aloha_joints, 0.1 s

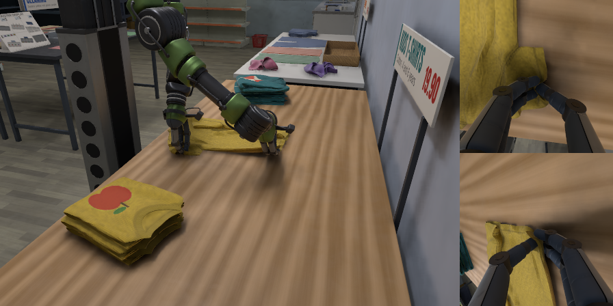R joints 9 27 30 73 -84 48, 580 -118 27, 15 53 -84, 4 -85 -53, 0, tips 0 -3 144, 12 4 147, -12 5 148. L joints -61 5 76 17 -46 144, 292 -190 18, 7 5 -100, 5 -100 -5, 0, tips 0 8 145, 12 -3 147, -12 -4 146. Torso joints 768. Base. Camera 735 -1097 504, -26 85 -45, 95 30 0
[-1.071, 0.082, 1.321, 0.302, -0.801, 2.518, 0.00, 0.000, 0.008, 0.145, 0.012, -0.003, 0.147, -0.012, -0.004, 0.146, 0.159, 0.479, 0.521, 1.278, -1.461, 0.845, 0.00, 0.000, -0.003, 0.144, 0.012, 0.004, 0.147, -0.012, 0.005, 0.148, 0.768, 0.000, 0.000, 0.000]

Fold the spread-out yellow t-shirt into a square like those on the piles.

[-1.076, 0.088, 1.370, 0.315, -0.837, 2.502, 0.00, 0.000, -0.026, 0.123, 0.012, 0.025, 0.130, -0.012, 0.021, 0.131, 0.175, 0.474, 0.540, 1.288, -1.494, 0.863, 0.00, 0.000, 0.027, 0.122, 0.012, -0.023, 0.130, -0.012, -0.026, 0.130, 0.768, 0.000, 0.000, 0.000]
